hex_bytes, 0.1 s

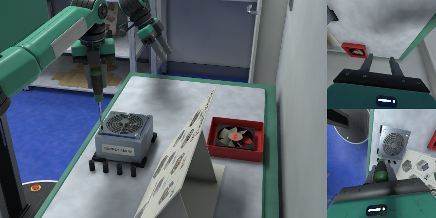R -185 532 1026, 1 100 0, 99 -1 13, 29. L 5 592 1362, 55 82 -17, 30 0 95, 50. Base. Camera 795, 0 52 86, 100 0 0

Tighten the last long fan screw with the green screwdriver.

7FE8058008077FAAAAFFF8008008008008008008AE800800800
